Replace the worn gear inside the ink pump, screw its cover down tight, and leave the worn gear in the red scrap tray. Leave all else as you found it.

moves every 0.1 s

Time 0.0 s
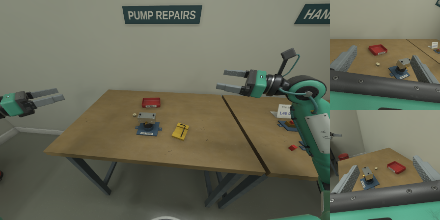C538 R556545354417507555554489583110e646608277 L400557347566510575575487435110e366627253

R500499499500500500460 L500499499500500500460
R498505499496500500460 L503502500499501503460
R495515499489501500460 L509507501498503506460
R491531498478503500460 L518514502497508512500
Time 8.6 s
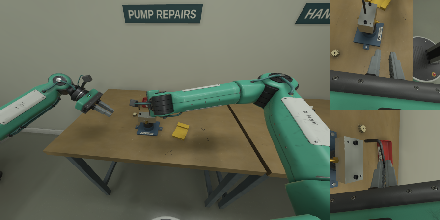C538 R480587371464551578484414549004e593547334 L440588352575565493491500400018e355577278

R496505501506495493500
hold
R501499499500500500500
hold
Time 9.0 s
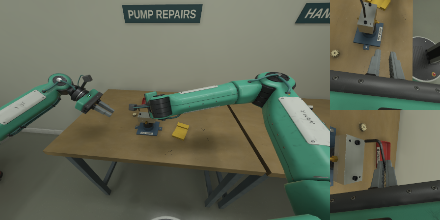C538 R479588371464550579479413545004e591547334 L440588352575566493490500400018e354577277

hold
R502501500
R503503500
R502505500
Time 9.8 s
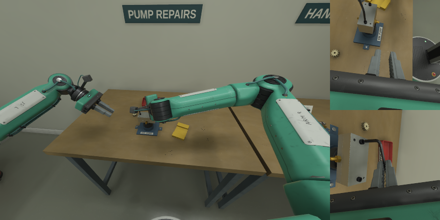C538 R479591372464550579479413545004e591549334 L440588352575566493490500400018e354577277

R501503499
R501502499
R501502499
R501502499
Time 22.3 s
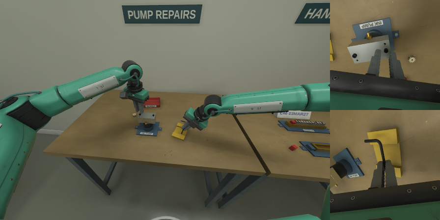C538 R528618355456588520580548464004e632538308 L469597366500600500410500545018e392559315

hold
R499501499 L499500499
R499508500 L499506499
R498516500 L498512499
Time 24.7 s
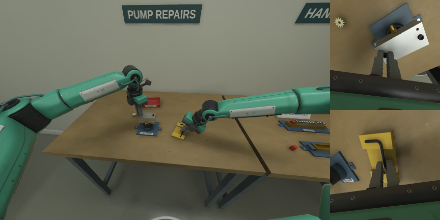C538 R527625355456587520580548464008e630541310 L469601366500600500577500436008e391560315

L499498498500438500500
L499498498500437500500
L500498498499438500500
L500498498499438500500
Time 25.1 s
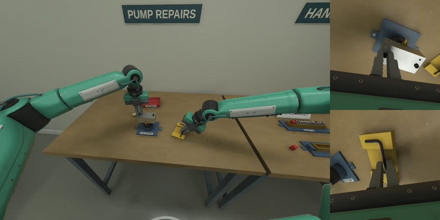C538 R527625355456587520580548464008e630541310 L469601366500600500598500520008e391560315

L500498498499438500500
L500498498499438500500
L500498498499437500500
L500498498500438500500
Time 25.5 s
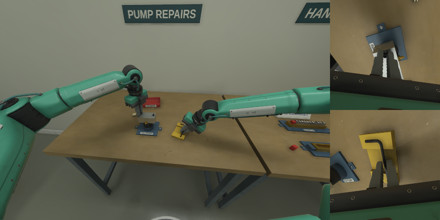C538 R527625355456587520580548464008e631541310 L469601366500600500545500589008e391560315

L500498498500438500500
L500498498499442500500
L500498498499462500500
hold
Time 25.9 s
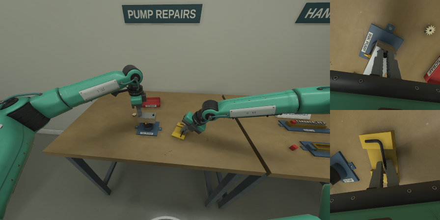C538 R527625355456587520580548464008e631541310 L469601366500600500480500598008e391559315

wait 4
R499499498
R498499498
hold
hold
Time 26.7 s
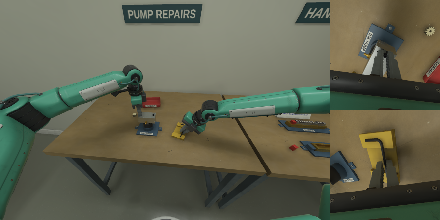C538 R526625355456587520580548464008e630541310 L469601366500600500480500598008e391559315

hold
R506487496 L500499498500525499510e500498500
R511475495501498500500 L500499498500549499507
R508467501506487500500 L500499498501561500500
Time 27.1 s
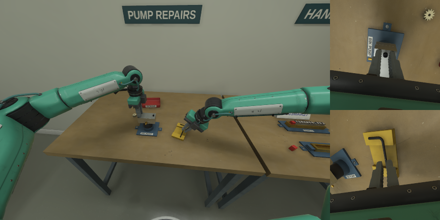C538 R529620354455587520581549467008e633540307 L469602366500600500524500597015e391559315

R501467509512474500500 L499500499501561500500
R493470517517465500500 L499500500500561500500
R488475521520462501500e497510506 L499500500500561500500
R486478523522460502500e495513509 L500499499501562500500
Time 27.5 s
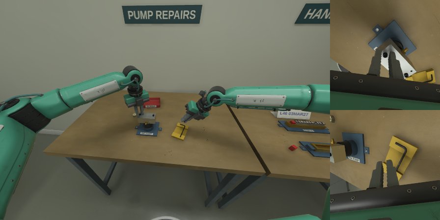C538 R526608362445582516583551521008e635542306 L469602366500600499590500544015e391560315

R486477523524460502500 L499498499501562500500
R486477523526462502500 L499498499501562500500
R486477523527463503500 L499499499501561500500
R486478523528463504500 L499500499500561500500
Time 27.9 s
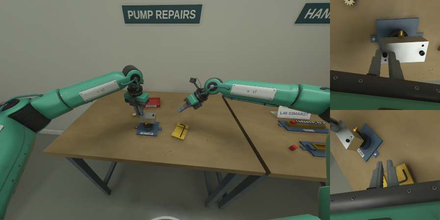C538 R521598372434574511553535577008e633548310 L469602366500600500591500458015e391560315

R487478522528465504500 L499500499500562500500
R488480520527469504500 L500499499500562500500
R490483517524474504500 L500499499501561499500
R493488511517483503500e492509508 L500499499501561499500
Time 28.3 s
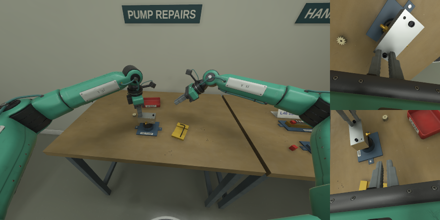C538 R516591380426567507515506599008e629556315 L469602366500600500525500403015e391561315

R495493505510491502500e493503506 L499499499501562500500
R498496501504496501500 L499499498501562500500
L500500498500561500500e502501501
L500499499500561500500
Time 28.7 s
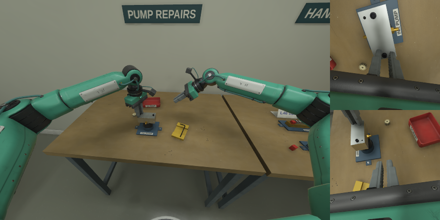C538 R516590381425565507509500600008e628556316 L469602366500600500441500419015e391562315

L500499499501561500500
L499500499501561500500
R499499499 L499499499501562500500
L499499499500562500500
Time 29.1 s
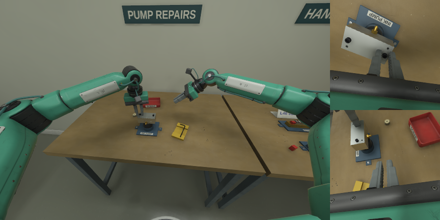C538 R516590381425565507509500600008e628556316 L469602366500600500400500495015e391562315

L500499499500557500500
L500499499500536500500
L500499499501514500500
hold
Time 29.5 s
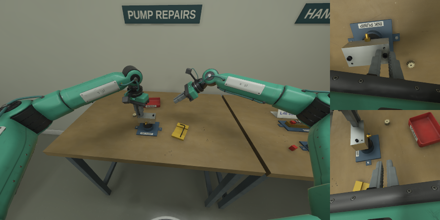C538 R516590381425565507509500600008e628556316 L469602366500600500407500538015e391562315

L499499499500500500500
hold
L500499499500496500485
L500499499500475500500
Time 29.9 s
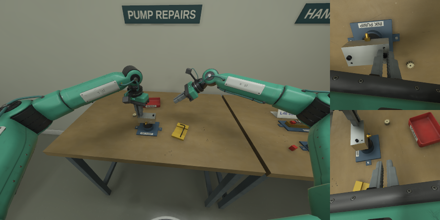C538 R516590381425565507509500600008e628556316 L469602366500600500405500532009e391562315

L500499499500452500500
L499499499500440500500
L499499499499438500500e502497501
L499499499499438500500
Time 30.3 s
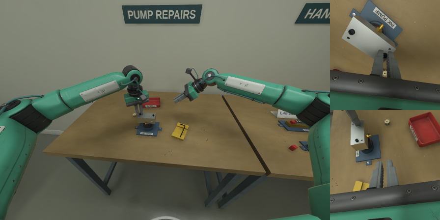C538 R516590381425565507509500600008e627556316 L469602366500600499413500451008e391561315

L499499499500437500500
L499499499500437500500
L499499499500438500500
L499499499499438500500
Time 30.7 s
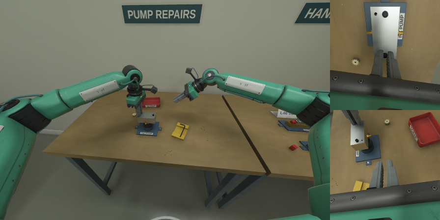C538 R516590381425565507509500600008e627556316 L469601366500600500484500401008e391561315

L499499499499437500500
L499499499499438500500
L499499499500438500500
L499499499500438500500
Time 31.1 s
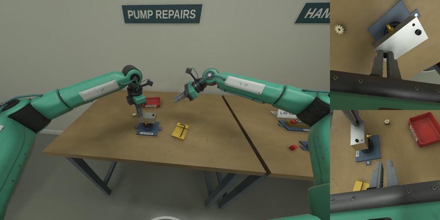C538 R516590381425565507509500600008e627556316 L469601366501600500567500426008e391561315

L499499498499438500500
L499499498499438500500
L499499498499437500500
L499499498499437500500
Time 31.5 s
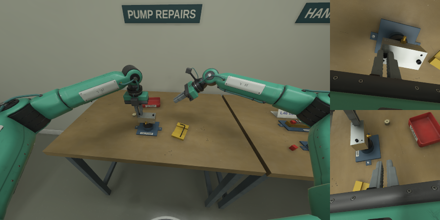C538 R516590381425565507509501600008e627556316 L469601366501600500600499506008e391560315

L499499498499438500500e502495501
L500499498499438500500
L500499498499438500500
L500499498499438500500
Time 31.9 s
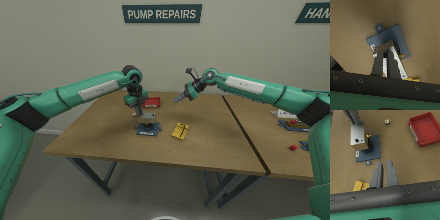C538 R516590381425565507509501600008e628556316 L469601366500600500557500582008e391559315

L500499498499438500500
L500499499499437500500
L500499499499442500500
L500499499499463500500
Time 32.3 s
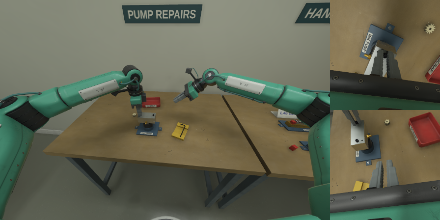C538 R516590381425565507509500600008e628556316 L469601366500600500478500597008e391558315

L500499499500485500500
hold
hold
L500499499500525500510
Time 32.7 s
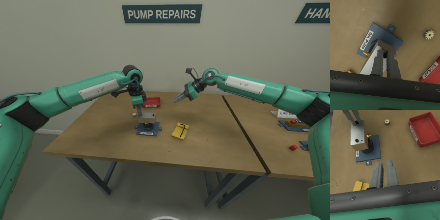C538 R516590381425565507509500600008e628556316 L469601366500600500475500597010e391558315

L500499499500550500507
L499499499501561500500
L499499499501562499500
L499499499500562500500
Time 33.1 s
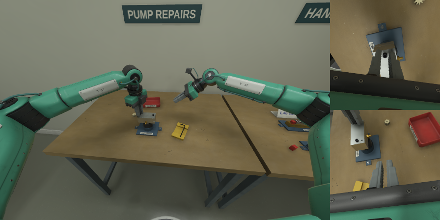C538 R516590381425565507509500600008e628556316 L469601366500600500558500582015e391559315

L500500499500562500500
L500500499501562500500
L499499498501563500500
L499498498501562500500
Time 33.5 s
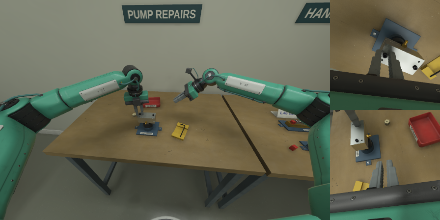C538 R516590381425565507509500600008e628556316 L469601366500600500600500506015e391560315

L499499499500562500500
L500500499500562500500
L500500499500563500500
L500499499501563499500
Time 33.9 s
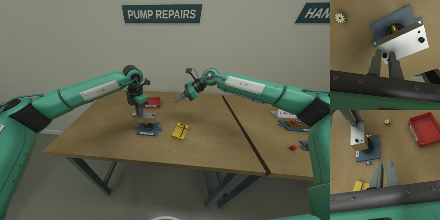C538 R516590381425565507509501600008e627556316 L469601366500600499567500426015e391561315

L499499499501562499500e500498500
L499499499501562500500
L499499499501562500500
L500499499500562500500
